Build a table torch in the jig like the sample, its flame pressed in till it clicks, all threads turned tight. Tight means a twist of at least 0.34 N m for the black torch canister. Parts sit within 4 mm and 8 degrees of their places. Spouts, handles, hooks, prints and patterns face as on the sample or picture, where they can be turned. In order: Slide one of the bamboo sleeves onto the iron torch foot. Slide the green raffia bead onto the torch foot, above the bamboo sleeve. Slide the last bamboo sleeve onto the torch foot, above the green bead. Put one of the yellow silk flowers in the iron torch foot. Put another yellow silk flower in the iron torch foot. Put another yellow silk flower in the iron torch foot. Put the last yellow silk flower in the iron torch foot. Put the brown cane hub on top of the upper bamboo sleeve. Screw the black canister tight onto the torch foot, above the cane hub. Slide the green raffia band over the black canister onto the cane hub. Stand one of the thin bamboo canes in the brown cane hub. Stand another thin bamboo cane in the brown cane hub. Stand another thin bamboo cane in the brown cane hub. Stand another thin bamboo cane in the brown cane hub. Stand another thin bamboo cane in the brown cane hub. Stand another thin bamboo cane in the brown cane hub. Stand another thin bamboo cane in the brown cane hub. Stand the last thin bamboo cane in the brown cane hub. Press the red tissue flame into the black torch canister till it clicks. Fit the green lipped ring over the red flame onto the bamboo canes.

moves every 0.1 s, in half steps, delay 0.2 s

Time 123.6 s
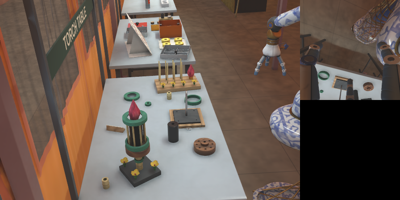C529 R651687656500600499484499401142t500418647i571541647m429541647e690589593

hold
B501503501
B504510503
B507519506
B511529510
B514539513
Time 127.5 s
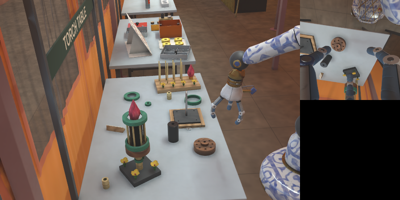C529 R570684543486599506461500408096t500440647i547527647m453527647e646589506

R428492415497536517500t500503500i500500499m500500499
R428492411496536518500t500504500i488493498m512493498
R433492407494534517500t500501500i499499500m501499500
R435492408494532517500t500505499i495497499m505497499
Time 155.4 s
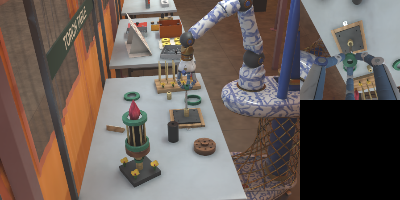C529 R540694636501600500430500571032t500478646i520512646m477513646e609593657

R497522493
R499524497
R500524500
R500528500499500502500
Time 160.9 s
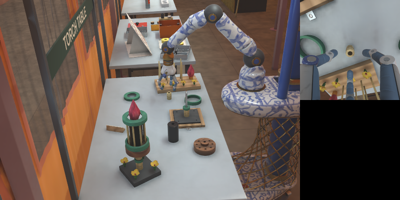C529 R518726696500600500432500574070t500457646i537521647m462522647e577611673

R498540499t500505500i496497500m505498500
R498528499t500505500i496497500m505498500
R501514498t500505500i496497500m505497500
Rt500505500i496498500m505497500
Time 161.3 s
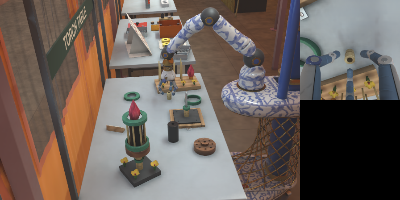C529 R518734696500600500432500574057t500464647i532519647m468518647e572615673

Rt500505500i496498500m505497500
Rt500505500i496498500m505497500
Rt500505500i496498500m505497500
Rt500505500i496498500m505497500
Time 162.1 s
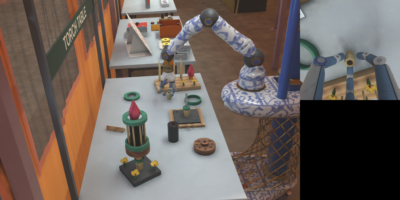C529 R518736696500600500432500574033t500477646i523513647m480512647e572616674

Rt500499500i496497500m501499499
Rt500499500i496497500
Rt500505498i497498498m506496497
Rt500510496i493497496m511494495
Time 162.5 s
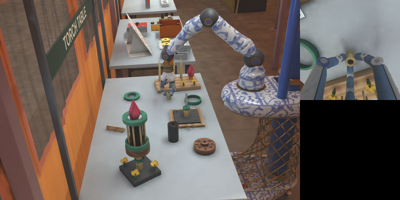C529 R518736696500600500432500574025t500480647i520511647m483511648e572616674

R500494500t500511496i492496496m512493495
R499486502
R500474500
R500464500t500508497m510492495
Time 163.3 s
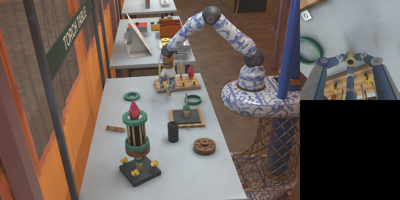C529 R518728696500600500432500574023t500481647i518511646m484510647e575612673

hold
hold
R500500500
hold
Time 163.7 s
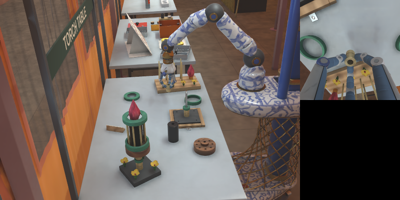C529 R518722696500600500432500574023t500481647i518511646m484510647e578609673

R501498498
R503494492t500509496i492495496m509491495
R505490484
R511480467
R516470451
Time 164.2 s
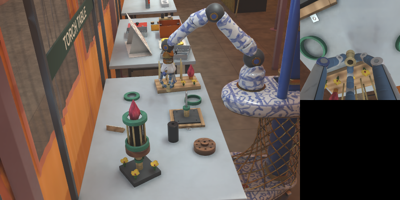C529 R518722695500600500432500574023t500481647i518511646m484510647e579609672

R524460435
R528452425500502500500
R529448419
R530446415t500511495i491493495m512491494
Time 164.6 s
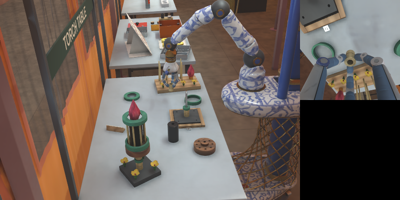C529 R522715684500600500432500574023t500481647i518511646m484510647e585604668

R530446415t500512495i489493495m513490493
R530446415498502499500t500512494i489492494
R530448415m513489493
R530448415
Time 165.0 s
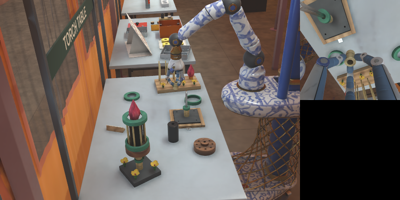C529 R528703666500600500433499574022t500481647i518510646m484510647e596598662

R528448416
R527452418500502500500
R524464428i490491495m510491494
R520476437t500512495i492492496m508492495
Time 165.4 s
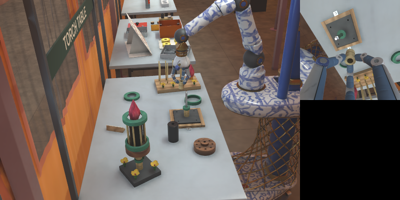C529 R535692648500600500434500575022t500480647i517511646m486509646e606594660

R516488456t500510496i495493497m506493496
R510496473
hold
R500500496t500511496
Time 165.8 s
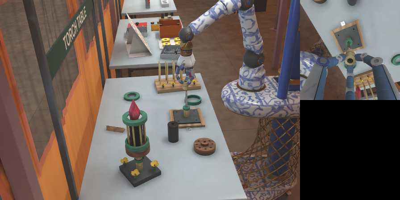C529 R539688636500600500434500575022t500480647i518511646m485509646e611593659

hold
hold
R503506499498500499500
R504514500t500511495i495492497m506493497
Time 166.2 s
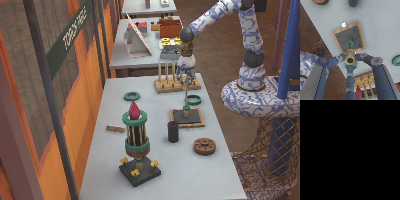C529 R539688635500600500434500575022t500480647i518511646m485509646e611593658

R504522500
R503526499
R500526500
R500528500
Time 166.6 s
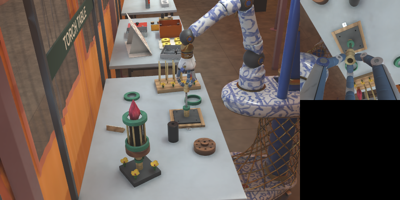C529 R540692635501600500434501575023t500480647i518510646m485509647e610593658

R500536500
R500546500
R500560500t500513494i494491496
R501568498t500514494i493490496m507492496
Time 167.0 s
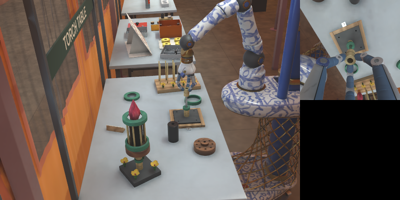C529 R540699635500600500434501575022t500480647i518510646m485509647e608594656

R502562497t500515493i491489495m508490495
R501548498t500513494i490489494m509489494
R501534498
R501524498
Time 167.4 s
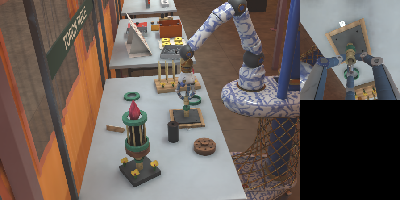C529 R540711635501600500434500575022t500481646i519511646m486510647e601597653

hold
hold
Ri490491495m509491495
Rt500503500i498495500m500496500
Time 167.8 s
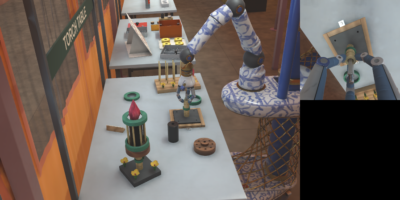C529 R540715636500600500435500576022t500481646i519511646m486510646e599598652

Rt500482505i516505504m478508506
Rt500456505i537520505m464518506
R501502498t500444500i543526502m449530499
Rt500461497i535523497m462524495
Rt500477494i522514494m476515493
Rt500492497i511507496
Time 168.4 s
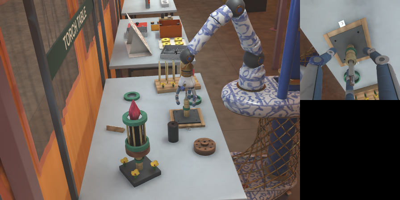C529 R540716635500600500434500575096t500441652i549527652m453526653e599598652

Rt500495498
hold
Rt500498499
R500498500t500505500i498499499m503499500
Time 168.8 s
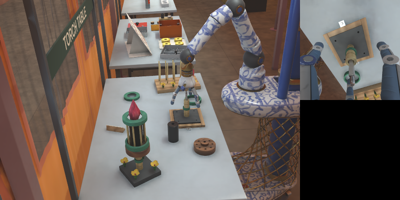C529 R540716635500600500434500575142t500420647i571540647m429541647e599598652

R500490500t500513500i493496499m508496500
R500478500t500512500i490495500m511494500
R500458500t500509500i490495500m510494500
R501438503t500506500i490494500m510494500
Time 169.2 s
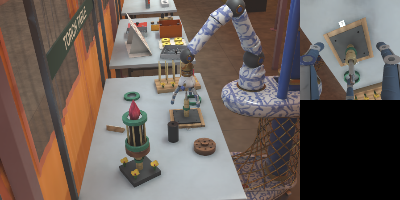C529 R540715635500600500434500575138t500425647i568539647m433539647e599598652

R500424507i490494500m510494500
R496420514500502500500t500504500i490494500m510494500
R487440539500508500500t500505500i490494500m510494500
R478466566501514498500t500507500i490494500m510494500
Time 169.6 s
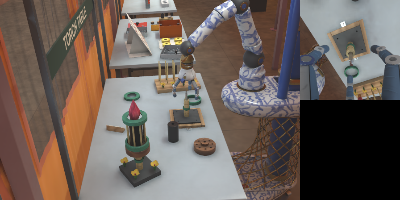C529 R540703636500600499434501575111t500435647i555532647m446531647e605595655

R469492587501516498500t500508500i490494500m510494500
R466506597500518500500t500509500i490494497m510494496
R465520598500518500500t500509499i490494492m510494491
R465530598500518500500t500508500i490494489m511494488
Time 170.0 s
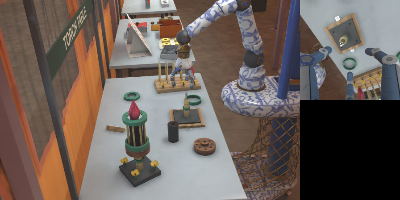C529 R535695648500600499440501580088t500443647i543525647m458524647e607594660

R467540595502518501500t500509498i495497493m504498494
R469542596502518501500t500511493i496498494m504498494e448524508
R468542593502516501500t500512490i497499496
R466544592502516501500t500511489i499500499m501500499
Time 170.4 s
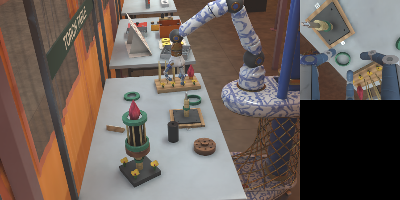C529 R528700668500600499452501588061t500454646i530517637m470517636e598597663

R468544593502518501500t500507498i496498498m504498498
R468542593500518500500t500498502i500500499m500500499
R468542593500518500500t500499499m500500499
R468542593502518501500t500501497i499499499m501499499
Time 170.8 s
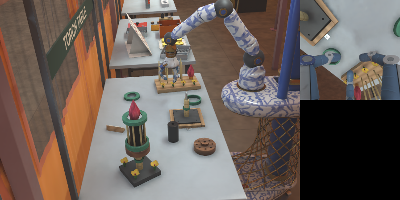C529 R521710688500600499463501593048t500468635i528516634m472516633e586603666

R467542590501516503500t500504497i495497497m505497498
R469540587501516503500t500501497i501500500m499500500
R473538577502514501500i502501501
R478532562502512501500t500499499
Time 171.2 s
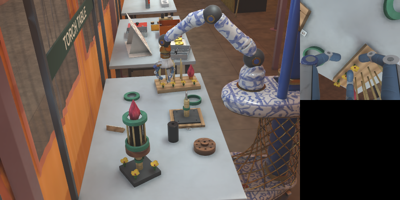C529 R514719707501600499475501597045t500468635i526515632m475515632e575613675

R486524541502508501500
R491516525
R495508511502502501500
hold
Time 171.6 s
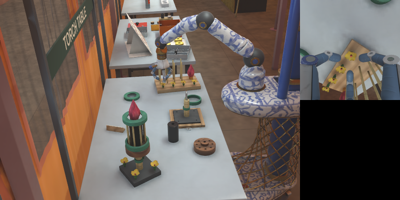C529 R509726720501600499484501599047t500468633i527516633m473516632e568622682

hold
hold
R501504498
R502512497
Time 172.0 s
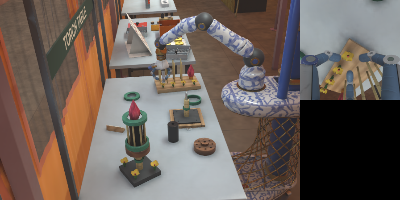C529 R508727722500600500485500599048t500468633i528516633m472516632e567623683

R503526495
R502538497
R499540497
R499536497499500502500
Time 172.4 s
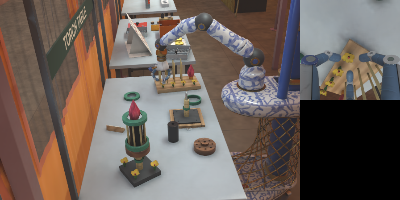C529 R509730721500600500485500599048t500468633i528516633m472516632e566624683

R500526500
R502518501
hold
R500502500
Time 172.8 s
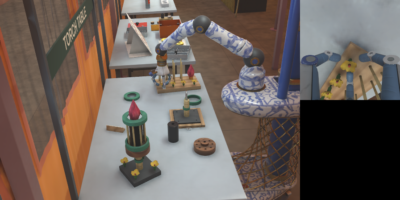C529 R509737721500600500485500599048t500468633i528516633m472516632e564627684

hold
R500500500
Rt500503500i497499500m502499501
Rt500505500i495497500m504498501
Rm504498500
Rt500503500i496497500m505497500
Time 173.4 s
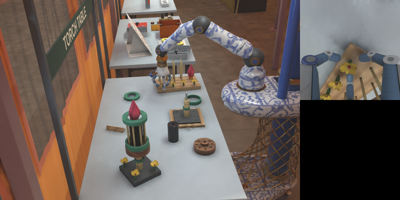C529 R509738721500600500485500599047t500468633i527516633m473516632e564628684

Rt500506500i496497500m505497500
Ri495498500m505497500
Ri495498500m505497500
Rt500503500i495498500m505497500
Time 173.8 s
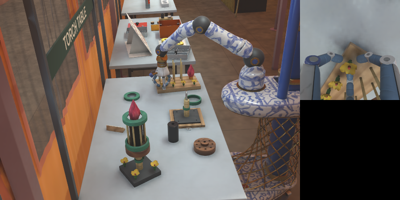C529 R509738721500600500485500599035t500474633i522512633m478513633e564628684

Rt500503500i496497500m505497500
Rt500504500i496497500m505497500
Rt500504500i496497500m505497500
Rt500504500i495497500m505497500
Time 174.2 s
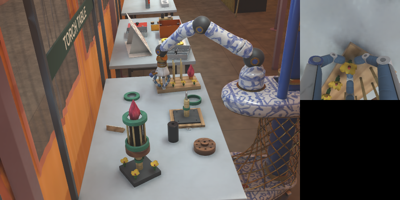C529 R509738721500600500485500599023t500479633i516510633m484509633e564628684

Rt500505500i495497500m505497500
Rt500505500i495497500m505497500
Rt500505499i500500499m501500499
Rt500501499i498499498m502499498
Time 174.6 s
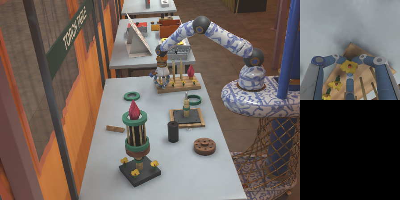C529 R509738721500600500485500599012t500484633i512506633m489506633e564628684

Rt500502497i495497496m505497496
Ri493496496m506496496
R500498500i494497497
R498490499m505498497
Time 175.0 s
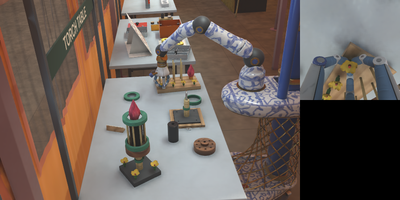C529 R509738721500600500485500599009t500487633i511506633m490506633e564628684

R496478500
R497462501
R500450496500498500500
R503450476500490500500
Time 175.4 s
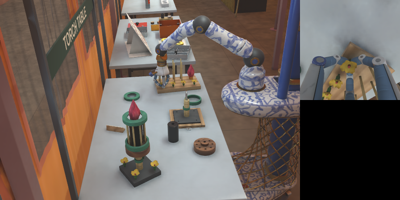C529 R508736721500600500485500599008t500486632i510505633m490505633e564627683

R505462451500482500500
R508482423501472498500
R507496401501464498500
R502504391500460500500
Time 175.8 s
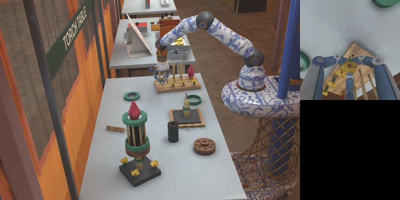C529 R509727716499600500478500598008t500486632i510505633m490505633e568620680

R495504386498460499500
R490504388498460499500
R483504388500460500500
R479504390500462500500
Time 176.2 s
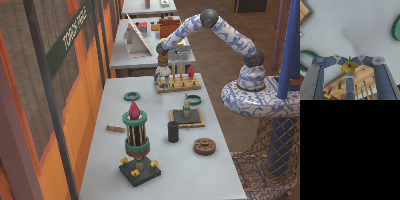C529 R510727694500600500452500588008t500486632i510505633m490505633e572616671

R475504388500462500500
R474504390500462500500
R480504389500462500500
R489504389498460499500
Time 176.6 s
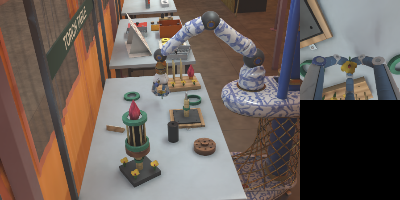C529 R506728671500600500429500571008t500487632i510505633m490505633e571617661

R499502388498460499500
R519504394499460502500
R543504400499462502500
R567504415499464502500
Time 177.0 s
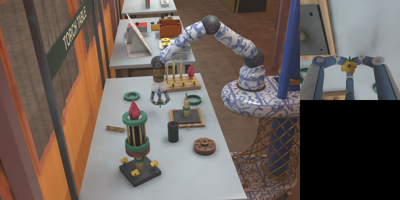C529 R503729647500600500412500547008t500487632i510505633m490505633e570620653

R580504428500468500500
R579504445500474500500
R569506458498482499500
R547506473499488497500
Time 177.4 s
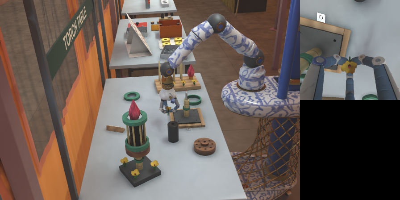C529 R516730629499600500403499523008t500487632i510505633m490505633e577615646

R528502485499492497500
R513500494
R506500499
R500500500500500500500
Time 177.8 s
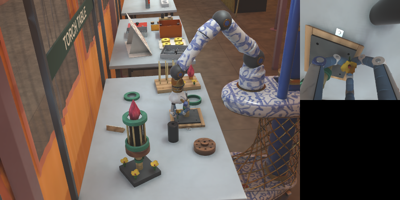C529 R527731622500600500401500513008t500487632i510505633m490505633e582611644

R500500500
hold
R500504500
R500508500
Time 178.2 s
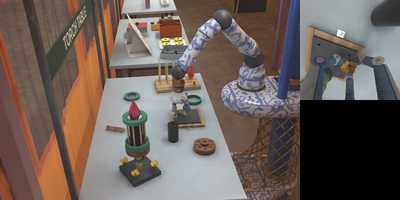C529 R528731622500600500401500512008t500487632i510505633m490505633e582611644

R500510500
R502508501
R500508500
R499506502
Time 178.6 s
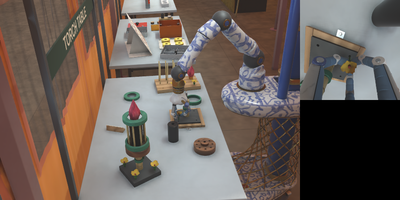C529 R528732622500600500401500512008t500487632i510505633m490505633e582612644

R499506502
R498506503
R498506503t500502500i495498496m506498496
R498504503
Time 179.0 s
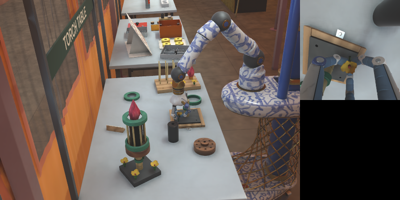C529 R528734622500600500401500512008t500487632i510505633m490505633e581612643

R501506503
R500508500
R501506498
hold
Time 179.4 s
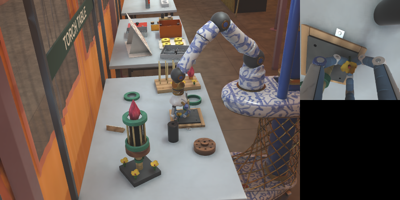C529 R527735623500600500401500512007t500487633i510505632m490505633e580613644

hold
hold
R500504500
R500510500500502500500
